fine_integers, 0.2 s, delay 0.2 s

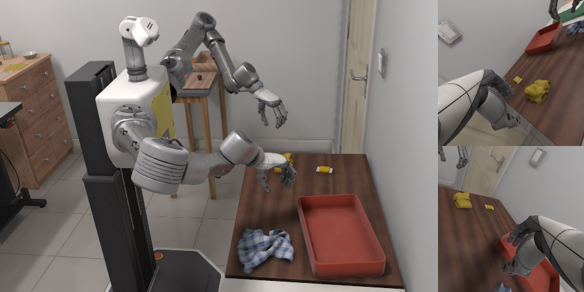R 507 -169 933, 11 8 -99, 81 57 14, 43, tips 14 21 134, 25 81 135, 6 80 135, -11 81 131. L 477 292 923, 12 -7 -99, -86 49 -14, 43, tips 14 -21 134, 25 -80 135, 7 -81 135, -11 -81 131. Base. Camera 553 -1283 1681, -17 86 -47, 99 15 -8
50738,-16925,93251,14143,27305,1914,4337,1373,2090,13378,2463,8062,13504,618,8032,13529,-1118,8098,13142,47652,29155,92264,-15396,26525,-1863,4336,1371,-2109,13428,2480,-8048,13527,666,-8081,13494,-1117,-8114,13148,0,0,0

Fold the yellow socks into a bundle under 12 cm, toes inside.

50755,-16920,93238,14141,27310,1910,4353,1406,2091,13371,2463,8009,13505,621,8059,13542,-1123,8097,13138,48275,28246,91534,-13904,27451,-1725,4182,1371,-2209,13428,2475,-8019,13524,666,-7981,13494,-1117,-8014,13148,8,7,2
